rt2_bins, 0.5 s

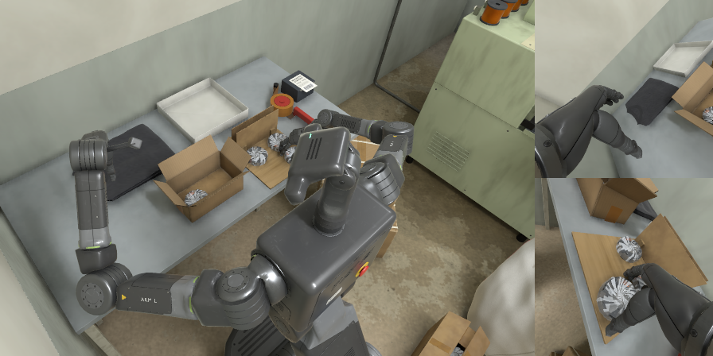R 462 -449 836, 0 0 -100, 75 66 0, 96, tips 15 -12 123, 24 106 124, 7 106 125, -10 40 66, -22 39 60. L 573 230 1207, 18 -9 -98, -92 34 -20, 96, tips 15 12 123, 21 -106 124, 4 -106 125, -13 -107 122, -28 -104 102. Base. Camera -232 426 2049, 44 -45 -78, -68 -74 5

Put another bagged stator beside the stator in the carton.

0 128 128 128 128 128 128 28 128 136 129 128 119 129 128 121 128 128 128 128 128 128 128 128 128 128 128 128 128 0 128 128 128 128 128 128 128 128 128 128 128 128 128 128 128 128 128 128
